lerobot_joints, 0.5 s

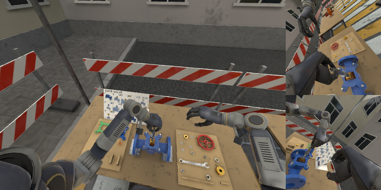R joints 70 40 -64 89 96 -79 -66, 476 -201 1124, 18 42 -89, 34 82 46, 40, tips 15 19 125, 21 74 126, 4 75 125, -12 75 122, -27 77 109. L joints 17 25 -43 94 44 -85 -42, 430 0 1041, 0 0 -100, -23 97 0, 3, tips 16 -34 124, 16 -59 125, 7 -44 66, -9 -40 58, -21 -39 53. Torso joints 776. Base. Camera 114 13 1640, 70 12 -70, 17 -99 0
{"right_j1.pos": 69.9, "right_j2.pos": 40.0, "right_j3.pos": -63.6, "right_j4.pos": 88.9, "right_j5.pos": 95.5, "right_j6.pos": -78.7, "right_j7.pos": -66.3, "right_grip.pos": 42, "right_thumb_x.pos": 15.2, "right_thumb_y.pos": 19.0, "right_thumb_z.pos": 124.5, "right_index_x.pos": 21.0, "right_index_y.pos": 74.2, "right_index_z.pos": 125.6, "right_middle_x.pos": 4.1, "right_middle_y.pos": 74.8, "right_middle_z.pos": 125.4, "right_ring_x.pos": -12.4, "right_ring_y.pos": 75.2, "right_ring_z.pos": 121.8, "right_little_x.pos": -27.5, "right_little_y.pos": 76.8, "right_little_z.pos": 109.0, "left_j1.pos": 17.0, "left_j2.pos": 25.2, "left_j3.pos": -43.3, "left_j4.pos": 94.3, "left_j5.pos": 43.9, "left_j6.pos": -85.0, "left_j7.pos": -42.5, "left_grip.pos": 3, "left_thumb_x.pos": 16.3, "left_thumb_y.pos": -33.8, "left_thumb_z.pos": 123.8, "left_index_x.pos": 15.7, "left_index_y.pos": -58.8, "left_index_z.pos": 125.1, "left_middle_x.pos": 6.6, "left_middle_y.pos": -44.3, "left_middle_z.pos": 66.5, "left_ring_x.pos": -9.5, "left_ring_y.pos": -40.1, "left_ring_z.pos": 58.3, "left_little_x.pos": -21.1, "left_little_y.pos": -39.4, "left_little_z.pos": 53.1, "t1.pos": 776.0, "forward.pos": 0.0, "left.pos": 0.0, "turn_left.pos": 0.0}

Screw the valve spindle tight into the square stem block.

{"right_j1.pos": 70.1, "right_j2.pos": 39.9, "right_j3.pos": -63.7, "right_j4.pos": 89.1, "right_j5.pos": 95.5, "right_j6.pos": -78.8, "right_j7.pos": -66.3, "right_grip.pos": 42, "right_thumb_x.pos": 15.1, "right_thumb_y.pos": 18.7, "right_thumb_z.pos": 124.8, "right_index_x.pos": 21.0, "right_index_y.pos": 74.1, "right_index_z.pos": 125.7, "right_middle_x.pos": 4.0, "right_middle_y.pos": 74.5, "right_middle_z.pos": 124.9, "right_ring_x.pos": -12.5, "right_ring_y.pos": 75.3, "right_ring_z.pos": 121.7, "right_little_x.pos": -27.5, "right_little_y.pos": 77.0, "right_little_z.pos": 108.8, "left_j1.pos": 5.9, "left_j2.pos": 47.8, "left_j3.pos": -47.7, "left_j4.pos": 64.2, "left_j5.pos": 70.9, "left_j6.pos": -104.2, "left_j7.pos": -94.0, "left_grip.pos": 0, "left_thumb_x.pos": 17.1, "left_thumb_y.pos": -52.1, "left_thumb_z.pos": 117.7, "left_index_x.pos": 18.6, "left_index_y.pos": -40.2, "left_index_z.pos": 117.8, "left_middle_x.pos": 6.7, "left_middle_y.pos": -45.4, "left_middle_z.pos": 62.8, "left_ring_x.pos": -10.5, "left_ring_y.pos": -41.1, "left_ring_z.pos": 56.3, "left_little_x.pos": -21.3, "left_little_y.pos": -41.0, "left_little_z.pos": 51.3, "t1.pos": 776.3, "forward.pos": -0.1, "left.pos": -0.1, "turn_left.pos": 0.0}
